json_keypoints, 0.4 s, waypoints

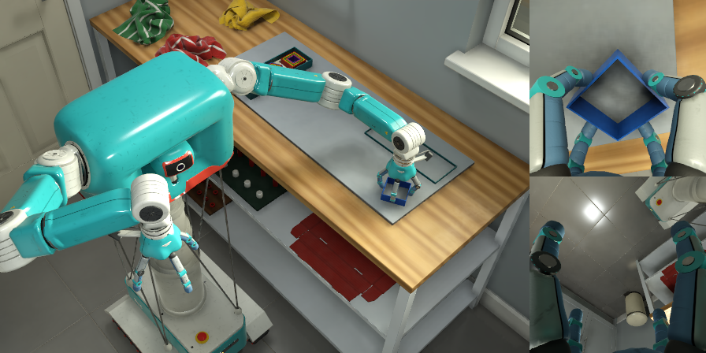R 431 -241 387, 0 0 -100, 0 100 0, 126, tips 0 -73 123, 72 0 123, 0 72 123, -72 0 123. L 461 531 39, -1 0 -100, 90 43 -1, 70, tips 0 42 123, 42 0 123, 0 -42 123, -42 0 123. Base. Camera 1107 -562 1459, -50 44 -75, 67 74 -2
{"right": {"points": [431.0, -241.3, 507.1, 431.4, -314.1, 387.0, 431.3, -168.0, 387.3], "thumb": [0.0, -72.6, 123.2], "index": [72.4, 0.0, 123.3], "middle": [0.0, 72.4, 123.3], "ring": [-72.4, 0.0, 123.3]}, "left": {"points": [461.7, 530.9, 159.1, 501.5, 550.5, 38.9, 420.2, 511.5, 39.4], "thumb": [0.0, 41.7, 122.9], "index": [41.8, 0.0, 123.0], "middle": [0.0, -41.8, 123.1], "ring": [-41.8, 0.0, 123.1]}, "base": [0.0, 0.0, 0.000]}

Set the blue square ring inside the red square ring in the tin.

{"right": {"points": [431.1, -241.0, 507.3, 431.0, -314.0, 387.2, 431.1, -167.9, 387.3], "thumb": [0.0, -72.5, 123.2]}, "left": {"points": [461.3, 530.9, 171.1, 494.3, 547.4, 51.0, 427.4, 514.6, 51.2], "thumb": [0.0, 35.8, 121.9], "index": [33.4, 0.0, 122.0], "middle": [0.0, -31.9, 122.0], "ring": [-31.9, 0.0, 122.0]}, "base": [0.5, 0.0, 0.000]}
